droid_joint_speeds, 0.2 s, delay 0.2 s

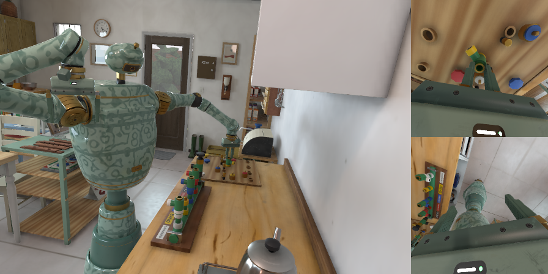R joints 151 75 -103 127 -115 153 -156, 252 -331 442, 0 0 -100, -50 -87 0, 110. L joints 65 95 -94 77 120 -70 -46, 262 674 75, 0 0 -100, -70 -72 0, 22. Torso joints 445. Base. Camera 999 -735 619, -53 80 -26, 82 57 8

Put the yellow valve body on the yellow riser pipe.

[-0.02, -0.02, 0.00, -0.02, 0.01, -0.02, 0.01, 0.00, 0.07, 0.05, 0.26, 0.29, -0.10, -0.35, 0.18, 1.00, 0.000, 0.000, 0.000, 0.00]
